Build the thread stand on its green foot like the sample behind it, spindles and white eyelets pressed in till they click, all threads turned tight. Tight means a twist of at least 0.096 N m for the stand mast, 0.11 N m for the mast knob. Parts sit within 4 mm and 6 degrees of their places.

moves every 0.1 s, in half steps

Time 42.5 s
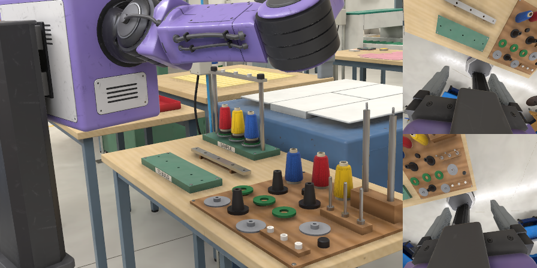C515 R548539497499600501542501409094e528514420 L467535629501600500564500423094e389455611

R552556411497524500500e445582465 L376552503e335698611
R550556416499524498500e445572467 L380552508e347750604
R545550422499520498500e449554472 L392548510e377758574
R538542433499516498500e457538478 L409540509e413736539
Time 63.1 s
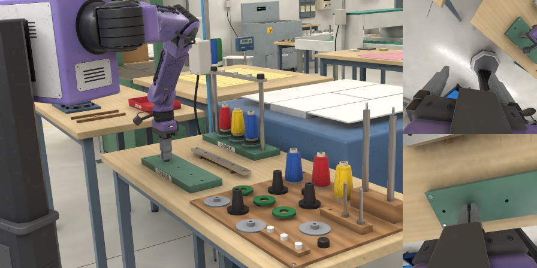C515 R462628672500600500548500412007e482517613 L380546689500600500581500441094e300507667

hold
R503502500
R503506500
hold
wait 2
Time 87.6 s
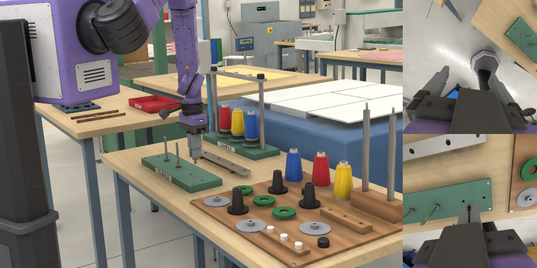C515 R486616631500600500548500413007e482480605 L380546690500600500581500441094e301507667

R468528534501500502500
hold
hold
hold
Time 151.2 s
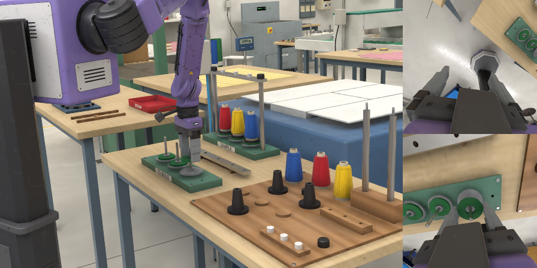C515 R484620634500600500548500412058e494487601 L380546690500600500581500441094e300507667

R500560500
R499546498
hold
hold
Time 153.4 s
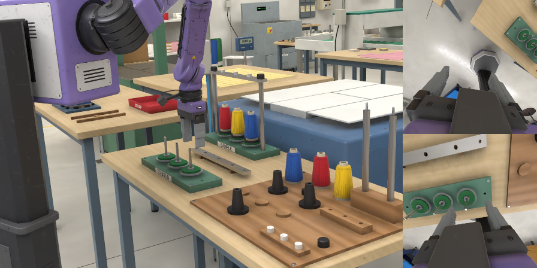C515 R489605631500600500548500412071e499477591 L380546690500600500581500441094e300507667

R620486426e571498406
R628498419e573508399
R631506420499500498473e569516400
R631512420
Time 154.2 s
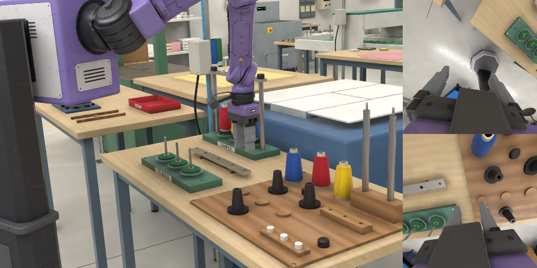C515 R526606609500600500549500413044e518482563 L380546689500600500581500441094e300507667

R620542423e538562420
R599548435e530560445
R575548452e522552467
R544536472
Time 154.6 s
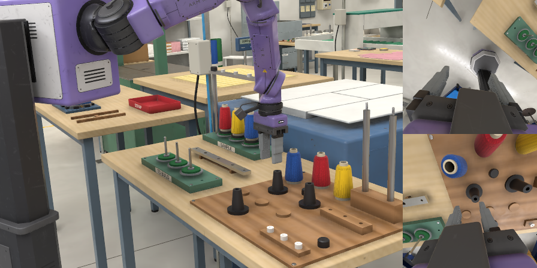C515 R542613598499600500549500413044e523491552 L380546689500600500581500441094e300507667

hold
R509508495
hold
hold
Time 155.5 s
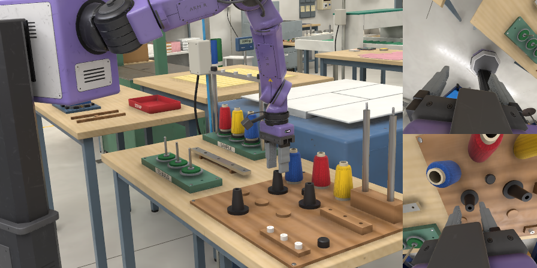C515 R545620597500600500549500413044e524495553 L380546689500600500581500441094e301507667

R500570500
R500552500
hold
hold
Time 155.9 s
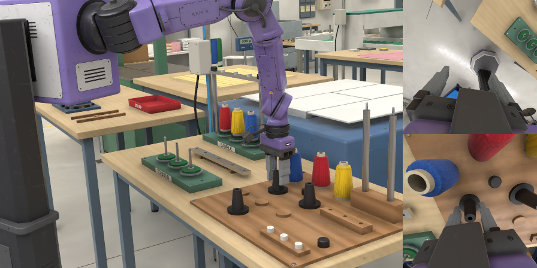C515 R545627597500600500549500413044e525501557 L380546690500600500581500441094e300507667

R499502498500500500460
R500500500500500500460
R500500500500500500468
hold
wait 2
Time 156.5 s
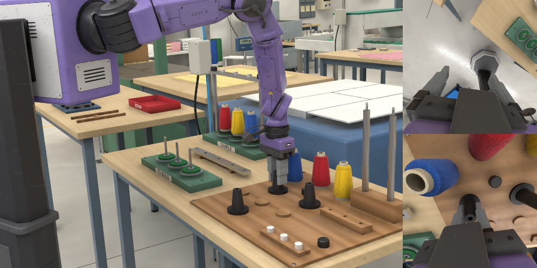C515 R545627597500600500549500413028e525501557 L380546689500600500581500441094e301507667

R491476508e498484494
R480454519e493464495
R454432542e484442513
R429424565e476432537
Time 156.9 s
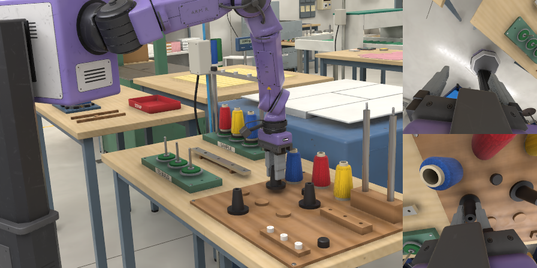C515 R543623599500600500549500413028e524497557 L380546689500600500581500441094e301507667

R406424584e467428558
R395430596e461436573
R389438601e456444579
R386444603e452452583
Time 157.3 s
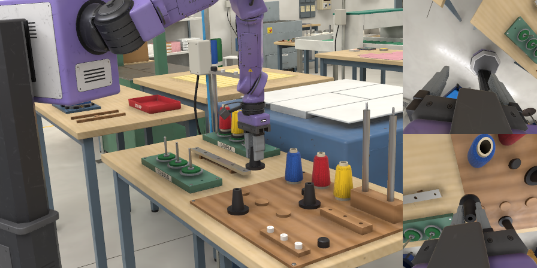C515 R529612612500600500548500413028e519487567 L380546690500600500581500441094e301507667

R384450605e447460584
R381454604e444468584
R381458607e440474582
R381460607e439482580
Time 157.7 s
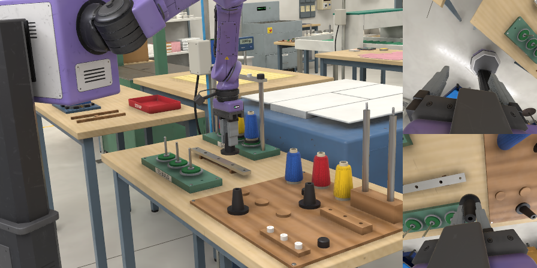C515 R512605627500600500548500413028e511481579 L380546689500600500581500441094e301507667

R379464608e436488580
R379466608e435494576
R379470608e433502576
R379472608e430510575
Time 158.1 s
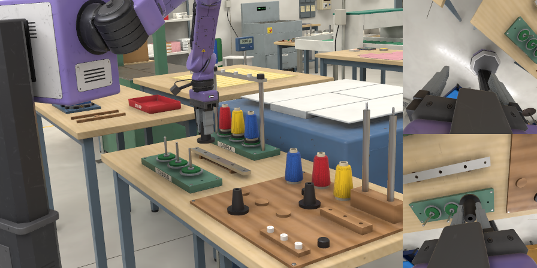C515 R494600644500600500548500413028e501480591 L380546689500600500581500441094e301507667

R378478610e427518575
R378482610e426526573
R378492610e423536573
R383502606e423548570
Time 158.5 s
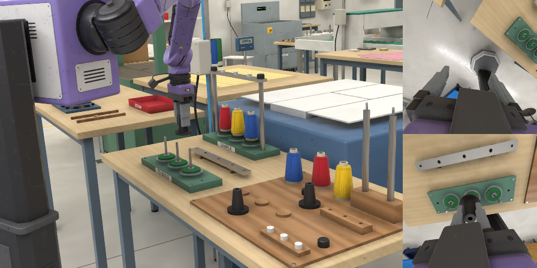C515 R476597660500600499548499413028e490483602 L380546689500600500581500441094e301507667

R401518588e432554563
R425530566e447554549
R455528539
hold
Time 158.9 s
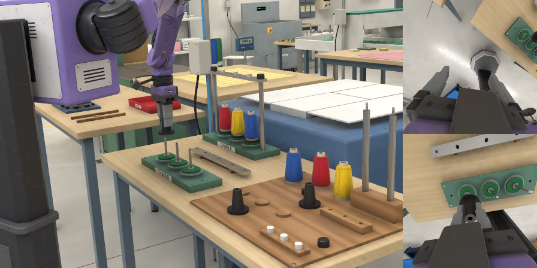C515 R463600671500600499549499413028e481491610 L380546690500600500581500441094e301507667

hold
R498502501500500500500
hold
hold
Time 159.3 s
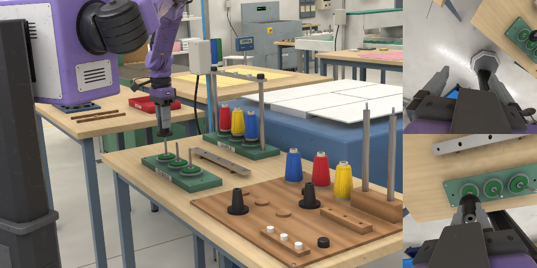C515 R462601672500600500549500413028e480492611 L380546689500600500581500441094e301507667

hold
R503510500
R503520500
R503522500
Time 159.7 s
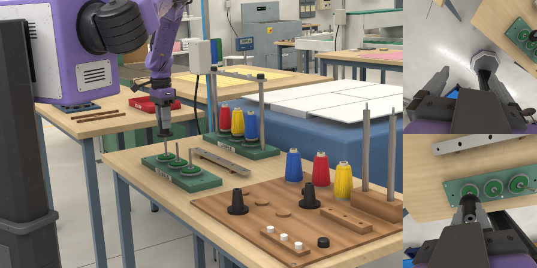C515 R462602672500600500549500413028e480493611 L380546689500600500581500441094e301507667

R500520500
R500512500
R500510500
R502510499
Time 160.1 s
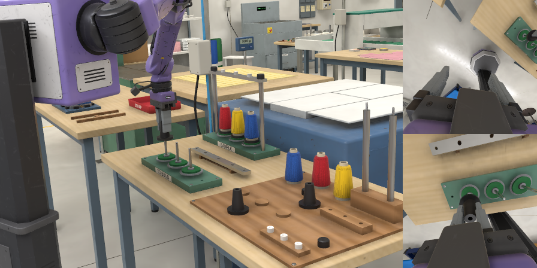C515 R462605672500600500549500413028e480495612 L380546690500600500581500441094e301507667

R502510499
hold
R500504500
hold
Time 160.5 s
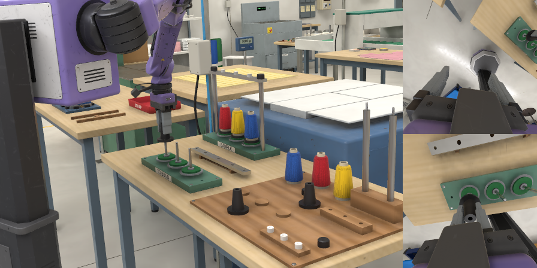C515 R462606672500600500549500413028e480495612 L380546690500600500581500441094e301507667

hold
R500532500
R500562500
R499582498
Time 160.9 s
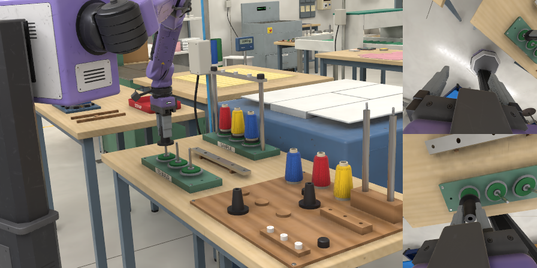C515 R462611672500600499549499413028e479498613 L380546689500600500581500441094e301507667

R500580500
R500556500
hold
hold
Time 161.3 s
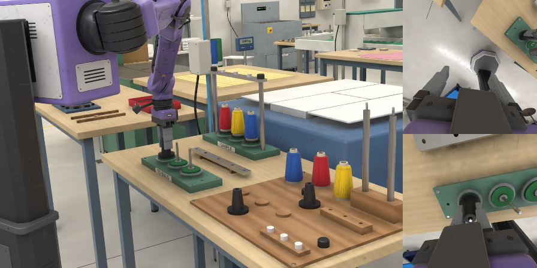C515 R462619672500600499549499413028e478505615 L380546690500600500581500441094e301507667

hold
hold
hold
R499500498500500500513
hold
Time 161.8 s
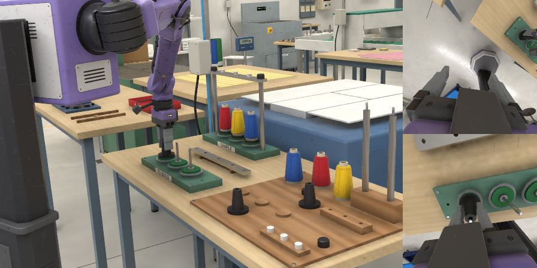C515 R462619672500600500549500413041e478506615 L380546690500600500581500441094e301507667

hold
R500500500
R500484500e509490495
R500458500
R503432497
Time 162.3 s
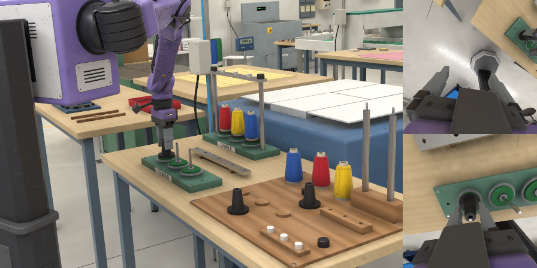C515 R462618672500600500549500413041e478505614 L380546690500600500581500441094e301507667

R505418493
R514420473
R527430442
R545444409500500500503e547408447
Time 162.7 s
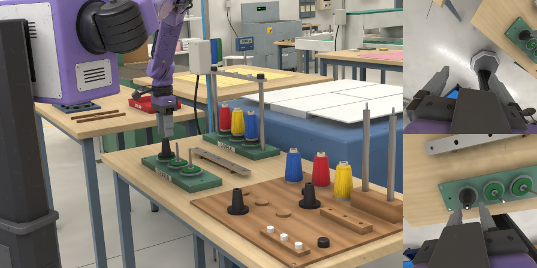C515 R464606670500600500549500413041e481494611 L380546690500600500581500441094e301507667

R558458381e553410436
R565470365
R569482356
R569490354
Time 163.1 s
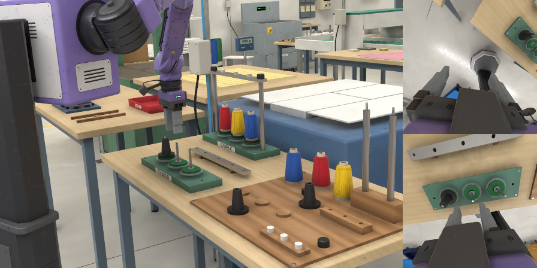C515 R473601652500600501549500413044e488480602 L380546689500600500581500441094e301507667

R568496355e544444428
R569498354
R569502354
R569506354
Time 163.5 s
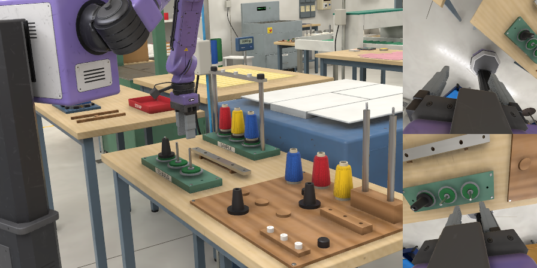C515 R483600631500600501549500413044e494472591 L380546690500600500581500441094e301507667

R568508355
R568510355e526474440
R568512355e525480446
R568516355e523486453
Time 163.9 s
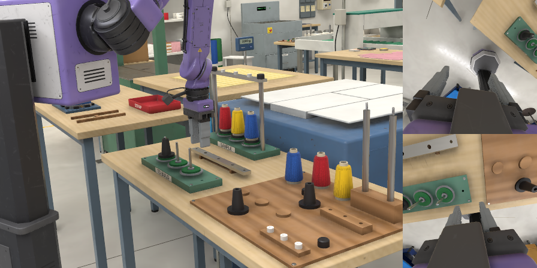C515 R494602610500600501549500413044e498467582 L380546689500600500581500441094e301507667

R568520355e518492465
R568524355e512500483
R567528358e505510509
R566534359e501528536
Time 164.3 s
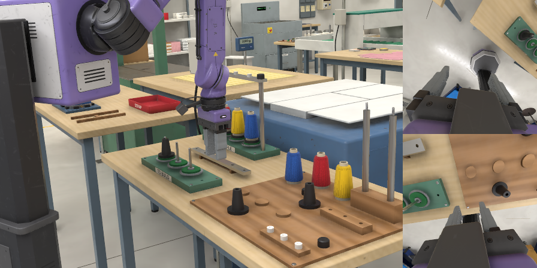C515 R504605589500600500549500413044e501467578 L380546689500600500581500441094e301507667

R567542363e508548551
R559548380e519564549
R549552406e525572544
R532546435e524564532
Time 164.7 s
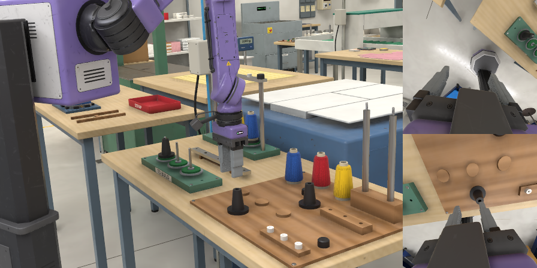C515 R513612570500600500549500413044e503475584 L380546690500600500581500441094e300507667

Re513544523
R507516484
hold
hold
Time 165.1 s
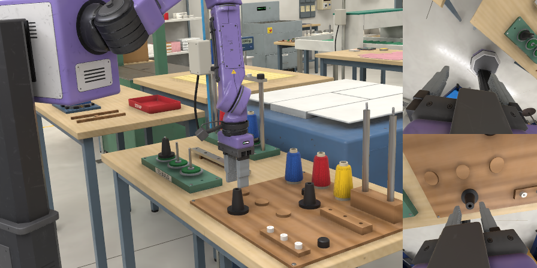C515 R515616566500600500549500413044e505480587 L380546689500600500581500441094e301507667

hold
hold
hold
R500526500
R498552501
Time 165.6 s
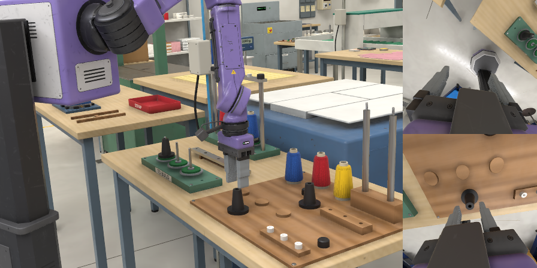C515 R515616566501600500549500413044e505481587 L380546689500600500581500441094e301507667

R497570500500500503500
R500570500
R500552500
hold
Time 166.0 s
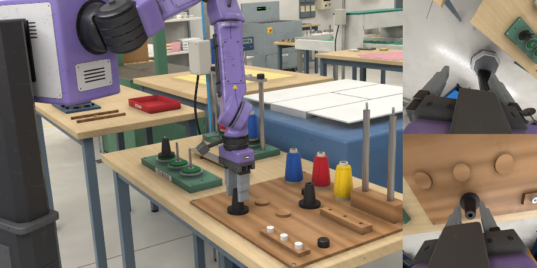C515 R515626566499600500549500413044e507491591 L380546690500600500581500441094e300507667

R499512498
R500502500502500499460
R500500500500500500460
R500500500500502500471
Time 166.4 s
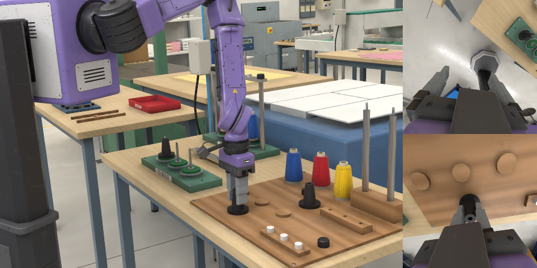C515 R515627566499600500549500413028e507493591 L380546689500600500581500441094e301507667

hold
hold
hold
R495476509e485476507
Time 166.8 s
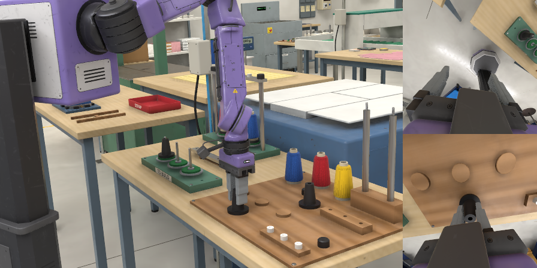C515 R515627566499600500548500412028e508493591 L380546689500600500581500441094e301507667

R489452524e474446503
R476428556e457416501
R460418584e450398489
R448420610e450396479
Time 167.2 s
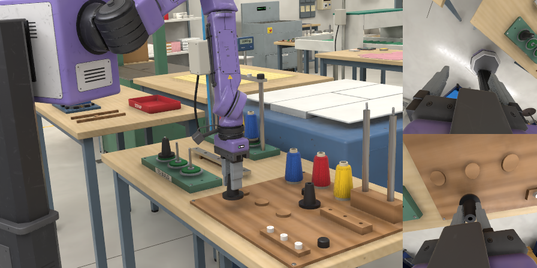C515 R511618574499600500548500412028e503484592 L380546689500600500581500441094e301507667

R440426623499498498500e463406463
R438434630e478422451
R436440634e494442448
R435446635
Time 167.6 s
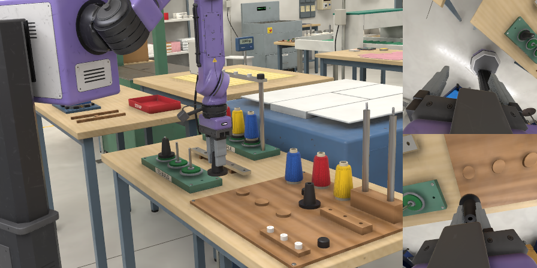C515 R502608593500600499548499413028e497471587 L380546689500600500581500441094e301507667

R435450638
R434454641
R433458642
R431462644e486508524
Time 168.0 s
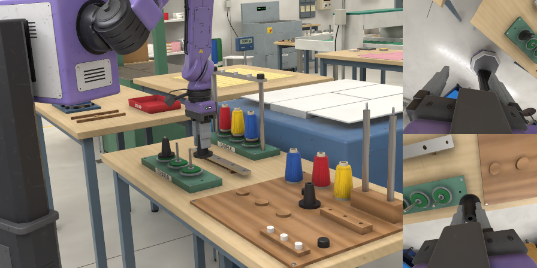C515 R492602613500600499548499413028e496468585 L380546689500600500581500441094e301507667

R431466644e482516535
R430470645e478524543
R430476645e473532553
R430488645e468540562
